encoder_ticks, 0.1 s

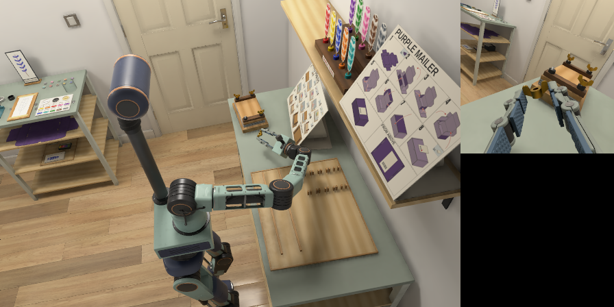R joints 9 99 69 71 0 56 35, 412 489 104, -51 84 -19, 64 52 57, 37. Torso joints 425. Base. Camera 220 -791 1399, 1 68 -73, 98 -14 -12
2145,3171,2832,2855,2053,2681,2443,37,425,0,0,2048

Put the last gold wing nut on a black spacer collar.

2041,3195,2834,2768,2128,2692,2549,24,425,0,0,2048
